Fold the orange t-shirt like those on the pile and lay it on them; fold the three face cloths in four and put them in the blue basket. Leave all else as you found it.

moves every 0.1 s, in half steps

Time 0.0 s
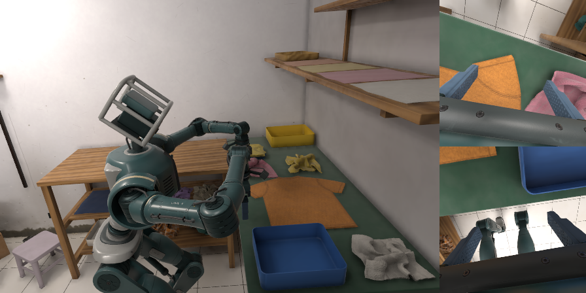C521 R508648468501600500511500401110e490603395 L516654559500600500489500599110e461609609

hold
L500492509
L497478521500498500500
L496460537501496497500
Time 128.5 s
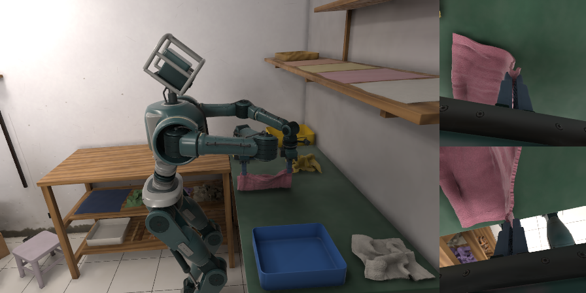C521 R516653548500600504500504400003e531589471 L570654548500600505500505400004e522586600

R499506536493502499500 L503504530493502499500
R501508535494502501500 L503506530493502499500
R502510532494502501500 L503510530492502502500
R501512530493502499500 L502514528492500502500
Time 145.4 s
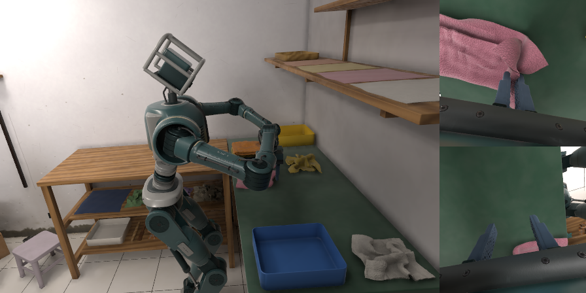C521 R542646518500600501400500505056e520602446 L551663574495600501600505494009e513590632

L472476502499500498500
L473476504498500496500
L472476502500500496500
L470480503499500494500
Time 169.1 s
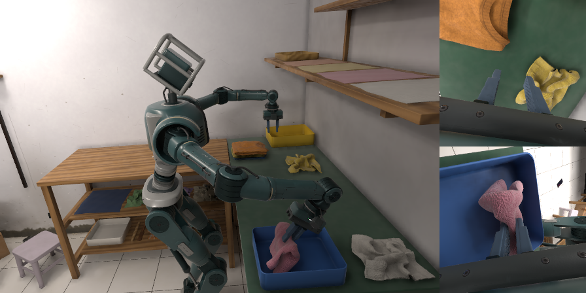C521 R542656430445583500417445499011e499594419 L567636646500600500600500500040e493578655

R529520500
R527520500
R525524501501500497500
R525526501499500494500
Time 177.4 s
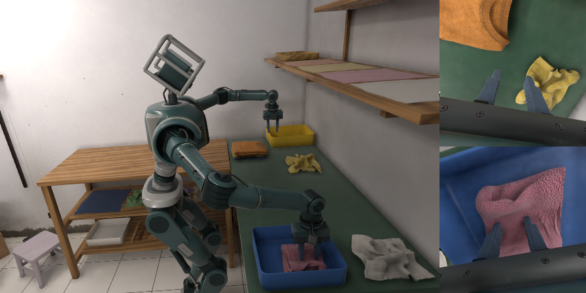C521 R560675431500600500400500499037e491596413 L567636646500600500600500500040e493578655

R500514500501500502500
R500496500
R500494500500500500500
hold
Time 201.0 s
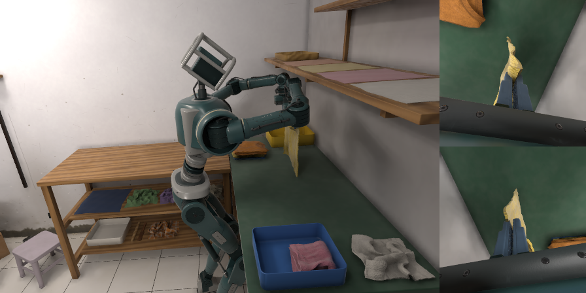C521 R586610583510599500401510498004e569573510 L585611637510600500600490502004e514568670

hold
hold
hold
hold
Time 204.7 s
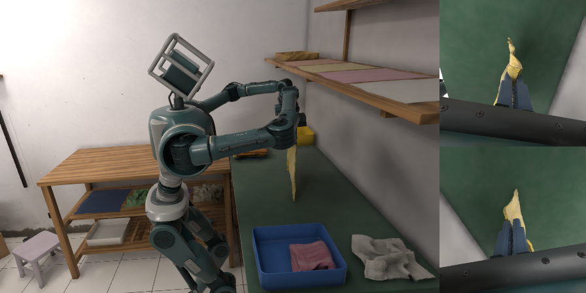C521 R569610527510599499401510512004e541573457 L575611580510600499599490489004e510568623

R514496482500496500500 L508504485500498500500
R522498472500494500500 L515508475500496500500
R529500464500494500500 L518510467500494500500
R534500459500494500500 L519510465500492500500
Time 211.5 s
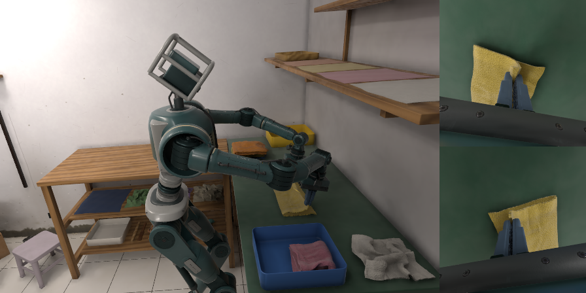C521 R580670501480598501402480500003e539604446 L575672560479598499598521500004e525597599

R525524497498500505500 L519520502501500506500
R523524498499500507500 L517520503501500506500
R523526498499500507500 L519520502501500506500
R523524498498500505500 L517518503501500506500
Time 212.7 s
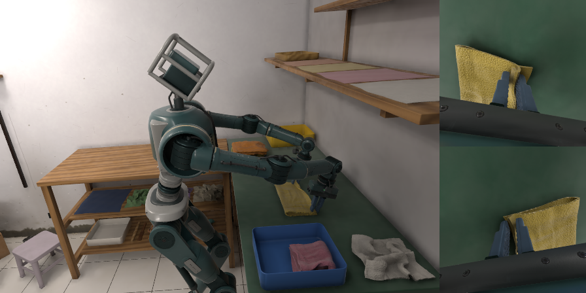C521 R587677500473596500404473500017e539607461 L580677560473596501596527500014e528602585

R504498503499500498500 L508500498501500497500
R505496502500500496507 L511500499500500496510
R506496499500500491500 L515500499500500491500
R507494501498500487500 L520500499499500489500
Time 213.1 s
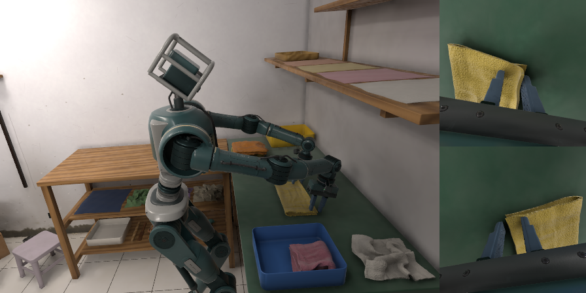C521 R588676500478598500402478500028e539606460 L583677560477597501597523500029e528602584

R509488500500500487500 L521498499500500487500
R511484499500500487500 L522500500500500487500
R511482499500500487500 L522500500500500487500e502490504
R512478501500500487500 L524500500500500487500
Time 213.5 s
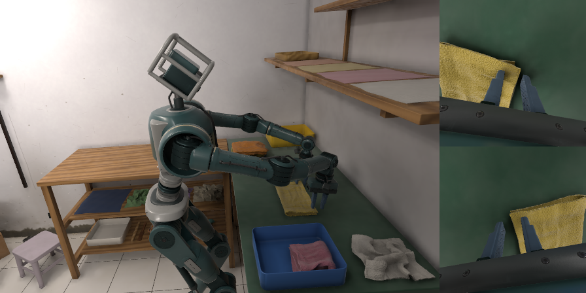C521 R590672500488599500401488500028e539604454 L588677560487599501599513500029e528601585

R510474502500500487500 L526498499500500487500
R506472499500500487500 L526496499498500487500
R504470500500500487500 L524488500498500486500
R502466499499500489500 L521482501500500487500
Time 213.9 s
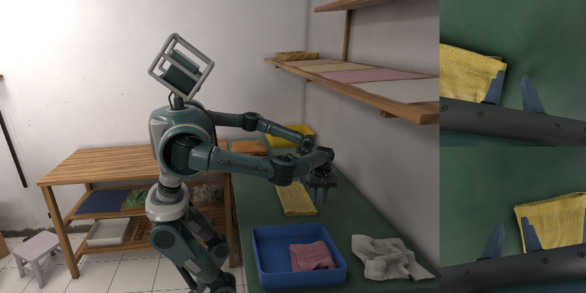C521 R591666500498600500400498500028e540601448 L594675560497600500600503500029e528600586

R495466498499500494500 L515470499
R489466496499500498504 L509460500
R486466498 L499446503
R480466501501500502505 L488438508500500500506
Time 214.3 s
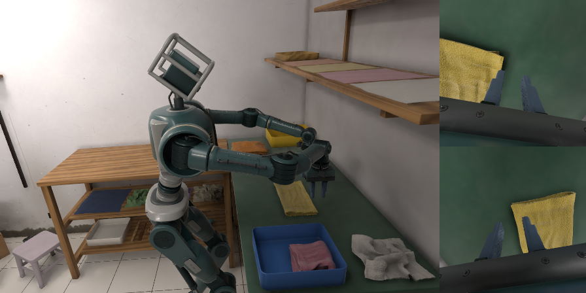C521 R588658500500600499400500500036e540597444 L594666560499600501600501500029e529595589

R478470500 L472434516e489452556
R478474500500500500504 L459434522500500500508
R476480500 L449436533
R477482502 L446442541
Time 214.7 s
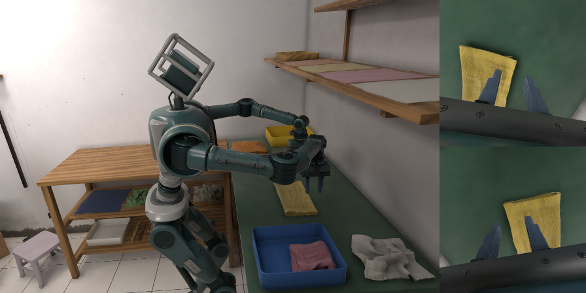C521 R583653500500600499400500500040e539595439 L585652566500600501600500500038e525585603

R480486501 L449456546
R484490499 L454472544
R491494500 L473488526
R498498501500500500503 L491496509500500500503
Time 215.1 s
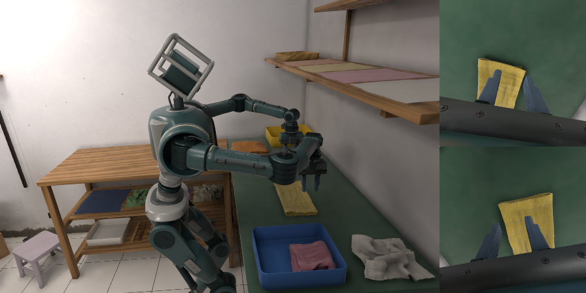C521 R581651500500600499400500500040e539594437 L577646573500600501600500500039e518581615

L500500500
hold
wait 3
B501501500
B510503500
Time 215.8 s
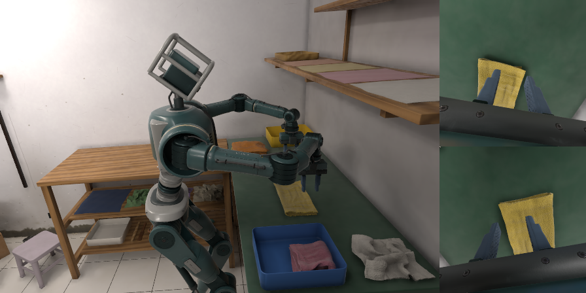C521 R581651500500600499400500500043e539594437 L578646573500600501600500500041e518581616

B524506500
B536509501
B539510501
B531508500
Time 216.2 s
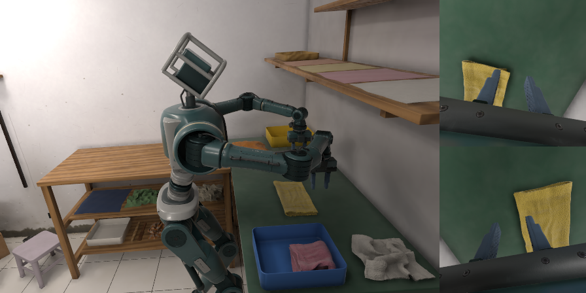C521 R594652505500600499400500500043e552594442 L591647578500600501600500500041e530581620

B514504500
hold
hold
hold
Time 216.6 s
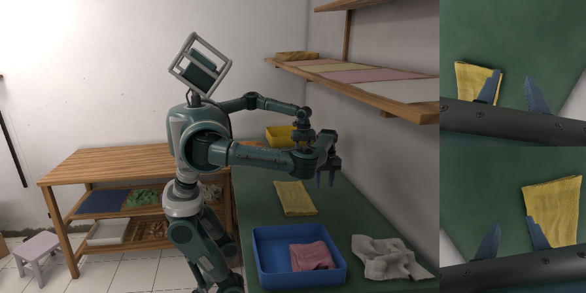C521 R597651506500600499400500500043e555594444 L594646579500600501600500500041e534581622

hold
hold
hold
R489500505500492500500 L498502496500508500500
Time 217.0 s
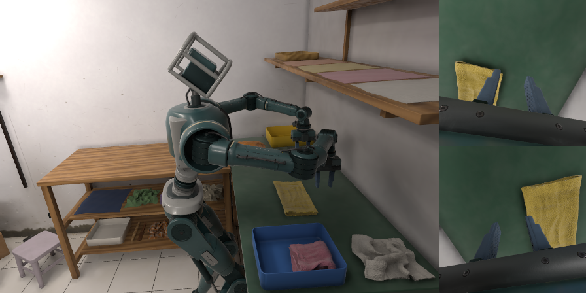C521 R597651506500600499400500500043e555594444 L594646579500600501600500500041e534581622

R479502512499484498500 L497504495498516501500
R468504517499476498500 L495506489498524501500
R461504521499470498500 L496506487498528501500
R458506522499468498500 L496508487498530501500
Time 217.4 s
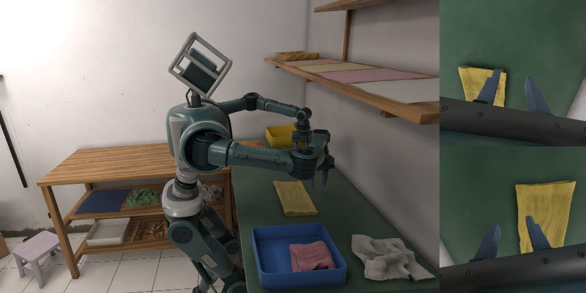C521 R591652510502600499401501483043e555594443 L593647577499600500599501484041e534582621

R456506523499468498500 L496508487496532502500
R457504525499468498500 L494508487496532502500
R458504524499468498500 L494506487498530501500
R458504522499468498500 L494506487497532499500
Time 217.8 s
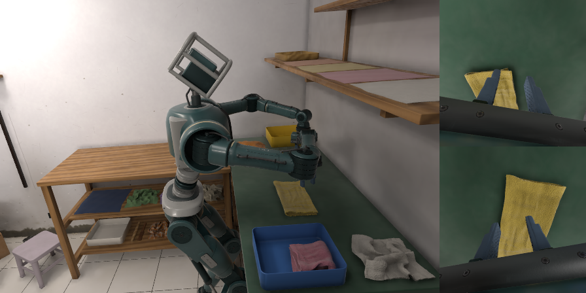C521 R581653515504600499408503460043e555595444 L592649574498600498592501461041e535584621

R456504523499468498497 L496508487497532499500
R457504525499468498500 L496508487498530501500e505500496
R458504524499468498500 L496508487496530502500e505498493
R458504522499468498500 L494506487496532502500
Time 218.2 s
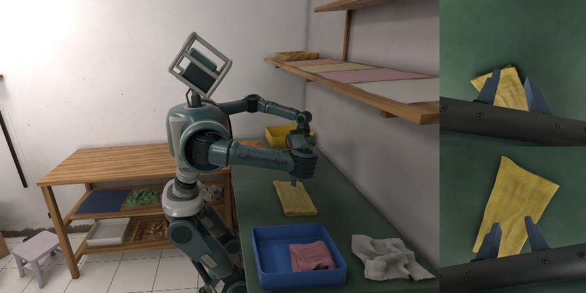C521 R572654520506600499421504439040e556595446 L591651571497600496580500440041e535584620

R457504525499468498500 L494508487498532501500
R458504524499468498500 L494508487498530501500
R458506522499468498500 L494508487498530501500
R457504525499468498500 L496506487498532501500
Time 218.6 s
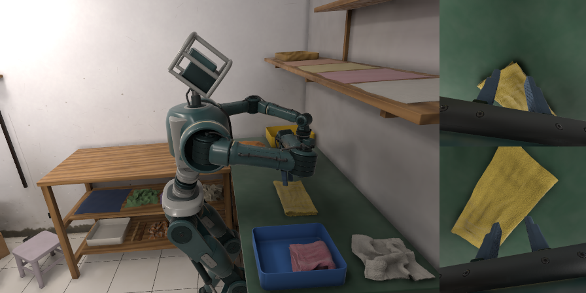C521 R562655525508600500438505421040e557595450 L590652569495600496564500423041e536586618

R460504528497468499500 L496506487498532501500
R474510539496468500500 L495508489496530502500
R487514553494468501500 L495508489496530502500
R494516561494468501500 L494508487498532501500
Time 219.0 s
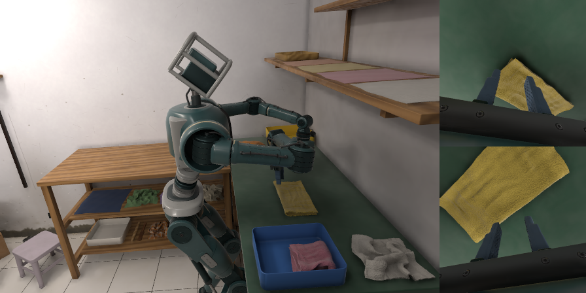C521 R556657534508600498459502409040e557596460 L589654566493600495544499410041e537587617

R494516561492470502500 L494506487497532499500
R495518560492470502500 L494506487497530499500e504500494
R496516562494468501500 L495512489496530502500e506500490
R496516562494468501500 L491530491496526500500
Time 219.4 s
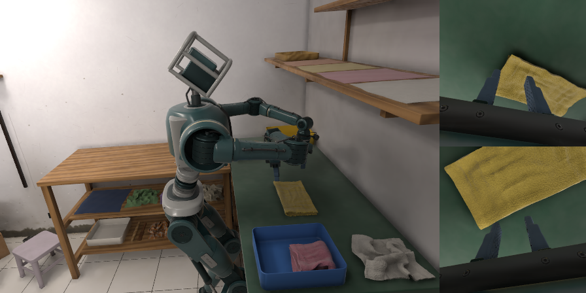C521 R555661547508599494482496402040e556597476 L587656563491599495521497402041e538588615

R497520559494470501500 L489550492493522499500
R504530549494480501500 L486558493493520499500
R509542538496492500500 L486560493493518499500
R512540525497498499500 L490550494495516498500
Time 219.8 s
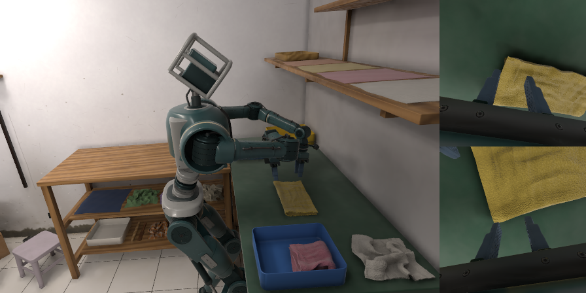C521 R556667558509599491497491400040e553600489 L584668562491599491505492400041e537595616

R509532518 L494536496496512497500
R504516509 L496518497497506499500
R502506504 L497506499
hold
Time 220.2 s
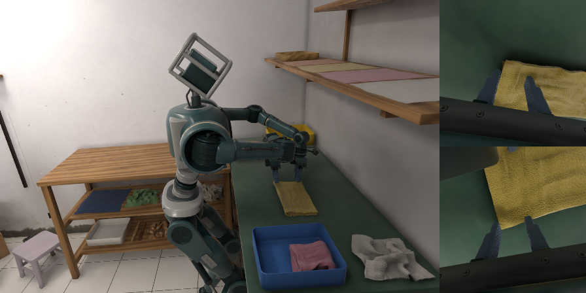C521 R557672561509599490498490401040e551602492 L584673561491599490499490401041e536598616

hold
L500500500
R502504499 L500504500
R502508499 L498510501
R503512501 L498512501
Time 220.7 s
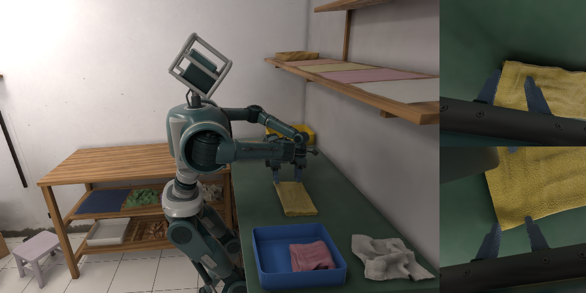C521 R557673560509599490498490401040e551602492 L583674561491599490500490401041e536598616

R501512502 L498512501
R501510502 L500510500
R503510501 L501510502
R503510501 L499512503
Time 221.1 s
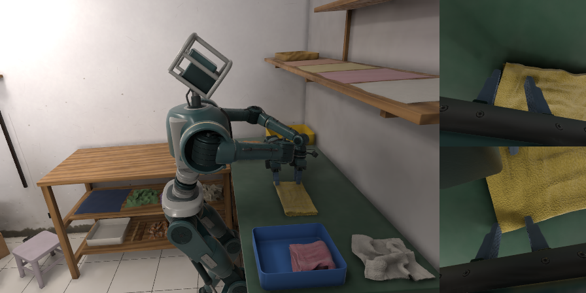C521 R558675561509599490498490401040e550604493 L583676561491599490500490401041e536599615

R501512502 L498512501
R503512501498500501500 L500510500
R503510501 L500510500
hold
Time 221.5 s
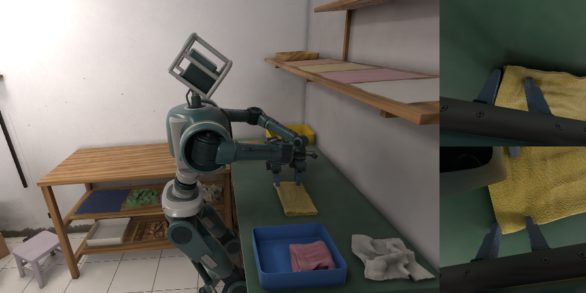C521 R558677561509599489498489401040e549605494 L583678561491599490500490401041e536601615

R500504500
hold
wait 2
R500504500 L500504500
L500506500
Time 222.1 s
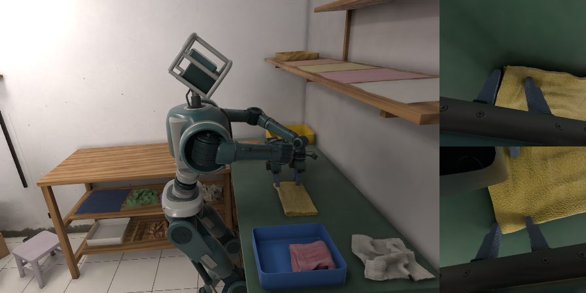C521 R558677561509599489498489401040e549605494 L583679561491599490500490401041e536601615

L500508500
R500506500 L500508500
L500506500500500500497
R502504499 L500506500500500500496
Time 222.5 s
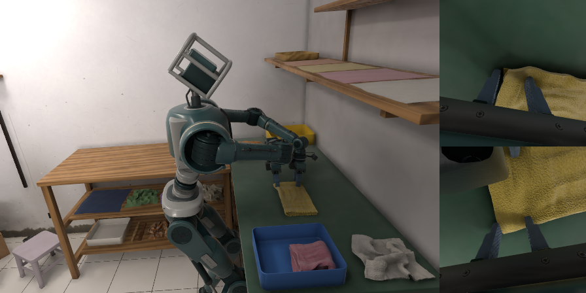C521 R558678561509599489498489401040e549605494 L583680561491599490500490401040e536601615

hold
R502506499 L499506503503500501503
R502506499
hold
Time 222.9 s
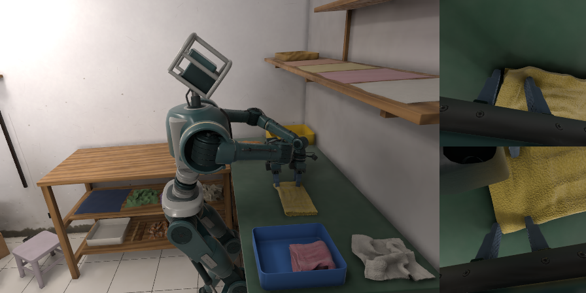C521 R558678561509599489498489401040e549605494 L583680561491599490500490400040e536601615

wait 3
R501504497502500499494 L499506498500500500496
hold
R502506495500500500490 L499506498501500502494
R502504495500500500497 L499506498
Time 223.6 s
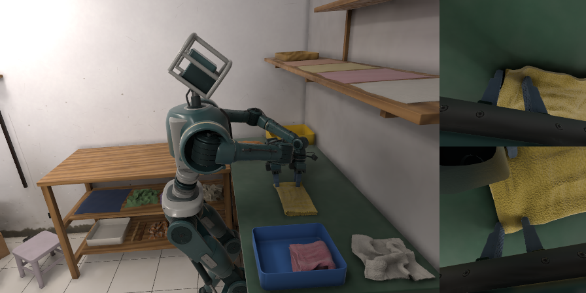C521 R558678561509599489498490401028e549605494 L583680561491599489500489401032e536602615

R502502495500500500490 L499506498502500499494
R502502495500500500497 L499508498
R502504495500500500492 L498508501503500501496
L499508498
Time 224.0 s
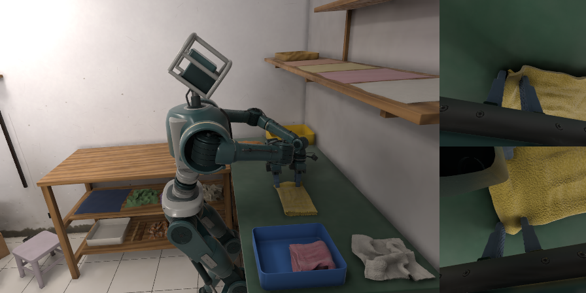C521 R558678560509599490498490401024e550605492 L583680560492599489499489401024e536602614

R501504497500500500495 L497508499503500501495
R500506496 L499506498
R502506495500500500495 L498508501501500502495
R501504493 L499508498
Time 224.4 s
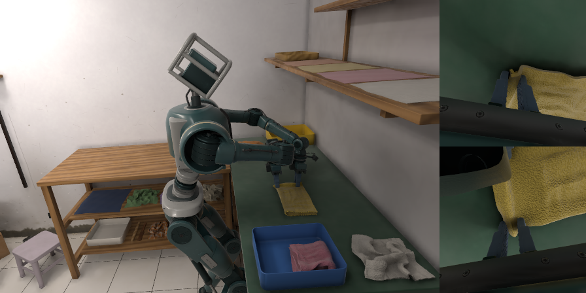C521 R558678559509599490498490401016e550605492 L583680559491599489499489401016e537602614

R502504495501500502494 L500508500503500501494
R500506496 L499508498
R500506496498500501494 L499506498503500501493
R501506493498500501494 L498506496500500500493
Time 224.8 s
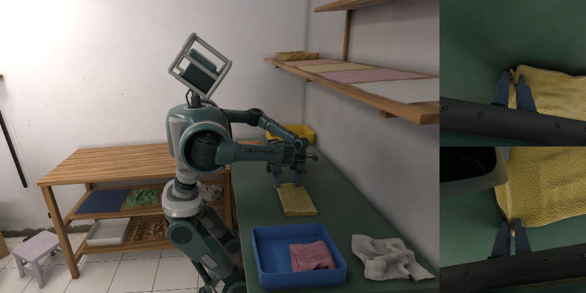C521 R558678558509599490498490401008e550605491 L583680558491599490499490401012e537602613

R499506494 L500508496500500500494
R499506494 L500506496501500502494
L499506498501500502495
L499506498500500500495
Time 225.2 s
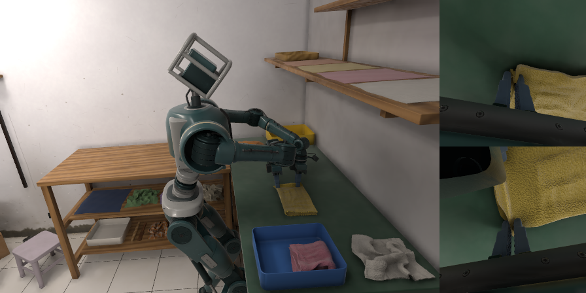C521 R558678557509599490498490401007e551605490 L583680558491599490499490401009e537602613

hold
hold
R501496488500500500500 L499496489503498501500
R500484478503500501500 L499486480504498500500
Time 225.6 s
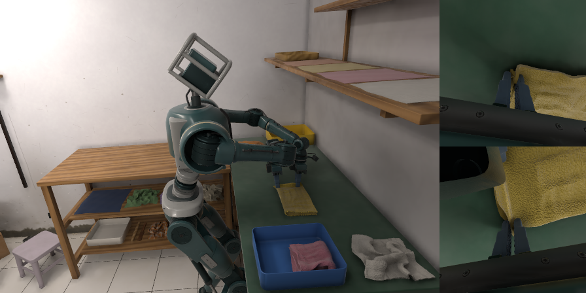C521 R559678556509599490498490401007e551605489 L583679557491599490500490400008e537602612

R500476476 L500478473504500500500
R500474476503500501500 L500474473504500500500
R500472476503500501500 L500472473504500500500
R500470473504500500500 L501470471504500500500
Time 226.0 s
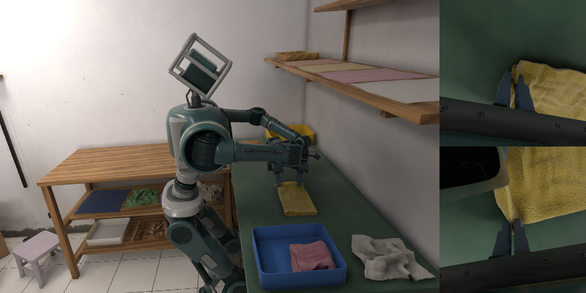C521 R559672551509599493498493400006e554602481 L583674551491599493500493400008e540599608

R499468470504500500500 L501468471504500500500
R500466467504500500500 L501466469504500500500
R500464467504500500500 L501462464506500499500e516472468
R501460464504498500500 L501460460506500499500
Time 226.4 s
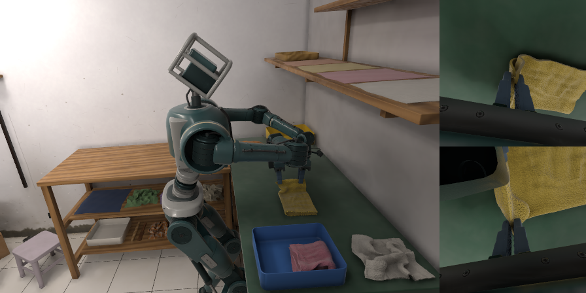C521 R559665544509600496498497400006e557597472 L583666544491600497500497400008e543595603

R501460460505498502500 L501460460507502501500
R501462460505500502490 L500462458507502501500
R500466458504500500500 L501466455506500499500
R499474456504500500500 L499474456506500499500
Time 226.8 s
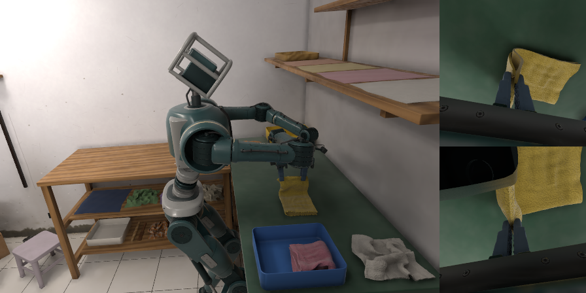C521 R559656535509600501499501400005e558593460 L583658535491600502499501400008e546591594

R499492456507500501500 L501494455506500499500
R500512458507500501500 L501514455506500499500
R500528458504500500500 L500528458507500501500
R500534458504498500500 L500532458506500499500
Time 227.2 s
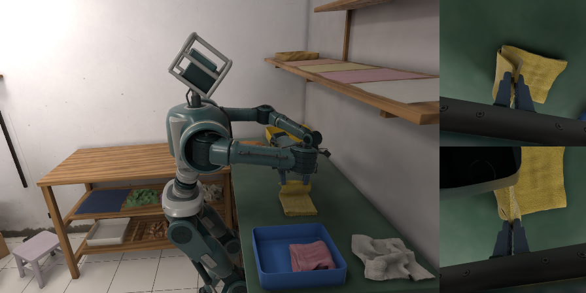C521 R559658526509599505499505400005e556593448 L583659525491599506499506400008e547592583

R500534458506498499500 L500534458506500499500
R500534462507500501500 L502534462506500499500
R499534465505500502500 L501534464504502500500
R500532467504500500500 L500532467504502500500
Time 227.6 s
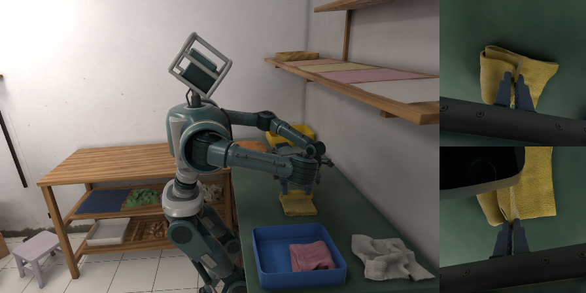C521 R559665517508599510499510400005e553597438 L583667516490599510498510401008e547596571

R501528469 L501528469504500498500
R500526471504500500500 L501526471504500498500
R499524474 L500524473504500500500
R500522476504498500500 L500524476504500500500
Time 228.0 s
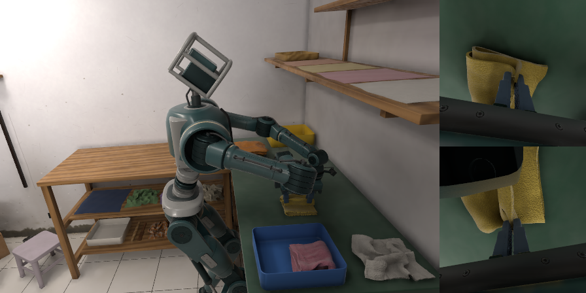C521 R559671511509599512499512401005e550600431 L583673510490599513498513401008e544600560

R500522476 L500522478504500498500
R499522479503500501500 L500520478504500498500
R500514487 L502512486
L501506493
